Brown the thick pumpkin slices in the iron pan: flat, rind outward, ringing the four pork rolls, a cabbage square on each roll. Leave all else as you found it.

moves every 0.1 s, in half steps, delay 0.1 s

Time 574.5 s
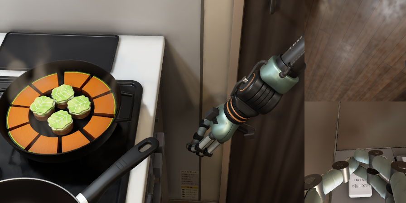C549 R510736421443582506489500401000t500496645i512506646m488504647e589623424 L595770245494599488594510532126t500575645i512426647m488426647e623638268

hold
hold
hold
hold
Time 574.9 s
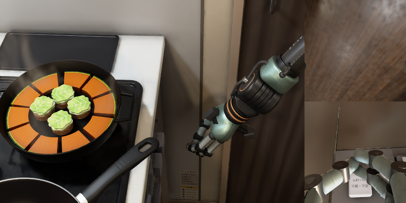C549 R510736421443582506489500401000t500496645i512506646m488504647e589623424 L595770245494599488594510532126t500575645i512426647m488426647e623638268

hold
hold
hold
hold
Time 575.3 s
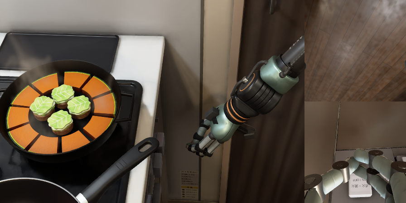C549 R510736421443582506489500401000t500496645i512506646m488504647e589623424 L595770245494599488594510532126t500575645i512426647m488426647e623638268

hold
hold
hold
hold
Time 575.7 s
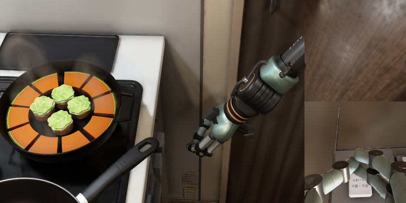C549 R510736421443582506489500401000t500496645i512506646m488504647e589623424 L595770245494599488594510532126t500575645i512426647m488426647e623638268

hold
hold
hold
hold
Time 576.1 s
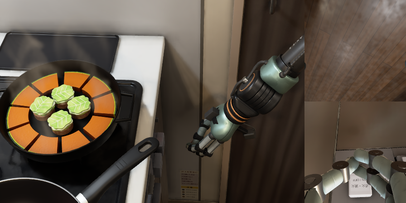C549 R510736421443582506489500401000t500496645i512506646m488504647e589623424 L595770245494599488594510532126t500575645i512426647m488426647e623638268

hold
hold
hold
hold
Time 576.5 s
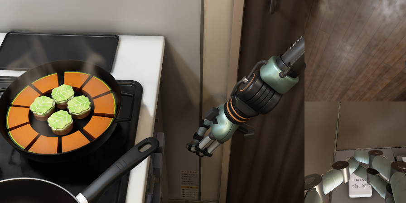C549 R510736421443582506489500401000t500496645i512506646m488504647e589623424 L595770245494599488594510532126t500575645i512426647m488426647e623638268

hold
hold
hold
hold
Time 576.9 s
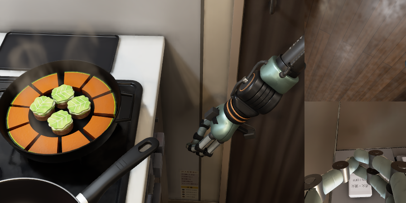C549 R510736421443582506489500401000t500496645i512506646m488504647e589623424 L595770245494599488594510532126t500575645i512426647m488426647e623638268

hold
hold
hold
hold
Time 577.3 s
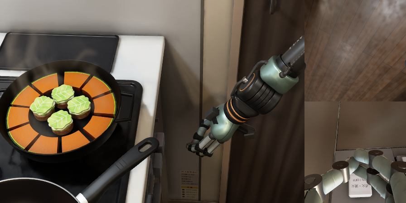C549 R510736421443582506489500401000t500496645i512506646m488504647e589623424 L595770245494599488594510532126t500575645i512426647m488426647e623638268

hold
hold
hold
hold
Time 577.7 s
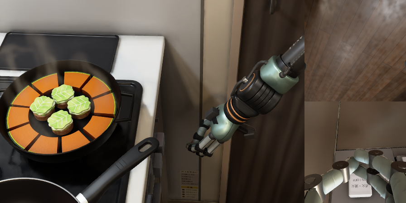C549 R510736421443582506489500401000t500496645i512506646m488504647e589623424 L595770245494599488594510532126t500575645i512426647m488426647e623638268

hold
hold
hold
hold
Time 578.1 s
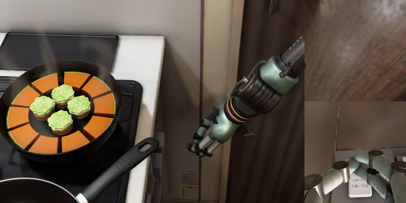C549 R510736421443582506489500401000t500496645i512506646m488504647e589623424 L595770245494599488594510532126t500575645i512426647m488426647e623638268

hold
hold
hold
hold
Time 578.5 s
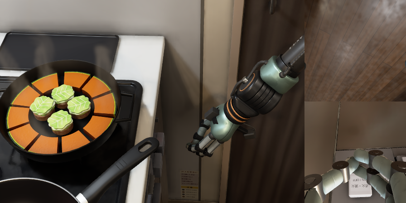C549 R510736421443582506489500401000t500496645i512506646m488504647e589623424 L595770245494599488594510532126t500575645i512426647m488426647e623638268

hold
hold
hold
hold
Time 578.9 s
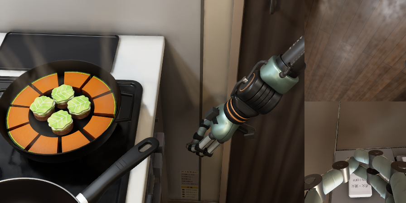C549 R510736421443582506489500401000t500496645i512506646m488504647e589623424 L595770245494599488594510532126t500575645i512426647m488426647e623638268

hold
hold
hold
hold
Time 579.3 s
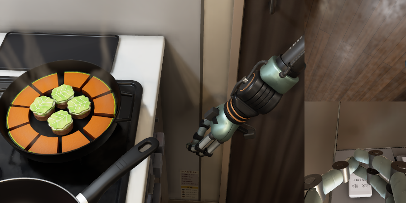C549 R510736421443582506489500401000t500496645i512506646m488504647e589623424 L595770245494599488594510532126t500575645i512426647m488426647e623638268

hold
hold
hold
hold
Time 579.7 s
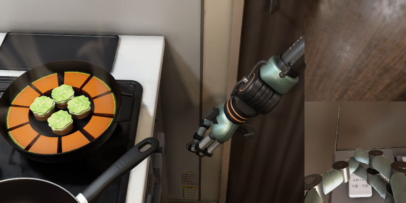C549 R510736421443582506489500401000t500496645i512506646m488504647e589623424 L595770245494599488594510532126t500575645i512426647m488426647e623638268

hold
hold
hold
hold
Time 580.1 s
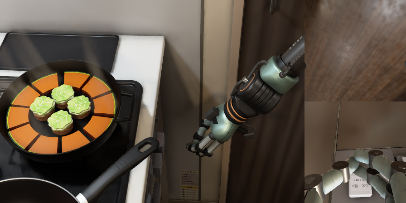C549 R510736421443582506489500401000t500496645i512506646m488504647e589623424 L595770245494599488594510532126t500575645i512426647m488426647e623638268

hold
hold
hold
hold
